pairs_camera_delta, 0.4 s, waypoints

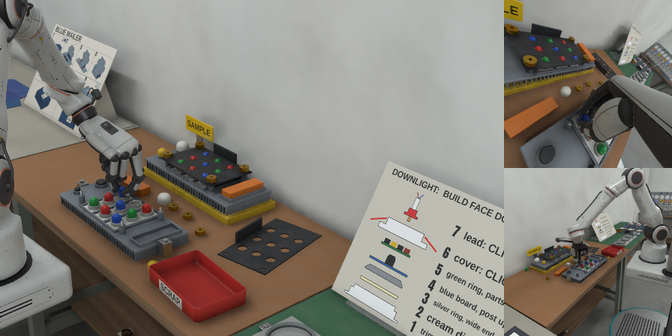R -330 48 1932, -1 91 41, 93 17 -34, 15, tips 22 48 177, 34 84 178, 9 84 178, -15 61 80, -31 59 72. Base. Camera 909, 1 -91 -41

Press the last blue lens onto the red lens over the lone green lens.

position x=+0 y=+7 z=+3 rotation rx=+0.1 ry=+0.0 rz=+0.0 grip=-14 thumb thumb_x=+1 thumb_y=+12 thumb_z=-3 index index_x=-1 index_y=-6 index_z=-2 middle middle_x=+0 middle_y=-5 middle_z=-2 ring ring_x=+0 ring_y=+1 ring_z=+0 little little_x=+1 little_y=+0 little_z=+0 | base forward=+0 left=+0 turn_left=+0.0
